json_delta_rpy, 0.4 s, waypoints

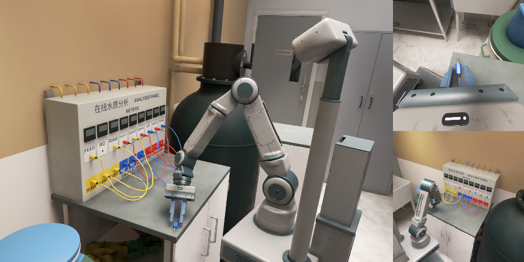R 317 291 24, -33 55 -77, 86 52 0, 25. Base. Camera -225 942 605, 57 -77 -28, -79 -61 7

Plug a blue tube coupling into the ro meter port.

{"arm": {"position": {"x": -2.2, "y": 3.8, "z": -8.3}}, "base": {"forward": -0.1, "left": 0.0, "turn_left": 0.0}}
